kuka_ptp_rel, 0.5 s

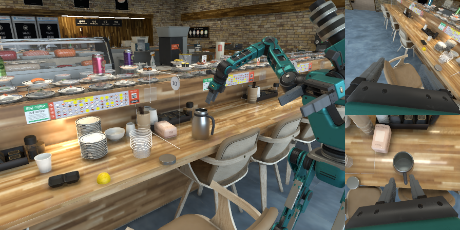R joints 43 136 -60 122 88 -64 -102, 197 -600 972, 5 -41 -91, -98 -22 4, 38. L joints 141 31 -118 122 61 -43 -94, 483 13 1133, 78 -42 -47, -47 -88 0, 94. Torso joints 137. Camera 1142 335 1325, -56 -77 -32, -81 59 -1

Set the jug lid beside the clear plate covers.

R: PTP_REL {A1 -14.26, A2 -11.85, A3 8.74, A4 -0.34, A5 -19.80, A6 -6.84, A7 6.44}
L: PTP_REL {A1 0.08, A2 0.08, A3 0.03, A4 0.14, A5 -0.01, A6 -0.06, A7 0.05}
